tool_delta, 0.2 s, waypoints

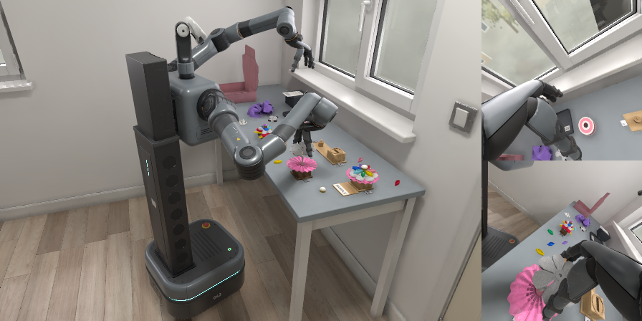R 246 640 1229, 0 100 0, -30 0 95, 96, tips 17 -10 123, 29 104 124, 6 102 125, -17 97 121. L 282 408 1595, 0 100 0, -81 0 -59, 96, tips 17 13 122, 29 -106 123, 6 -107 125, -18 -107 121. Base. Camera 757, -1 49 87, 100 1 0

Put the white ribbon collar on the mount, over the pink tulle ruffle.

R507483510501501500486t501514504i499489502m500496500r500500500 L500500500 B500500500
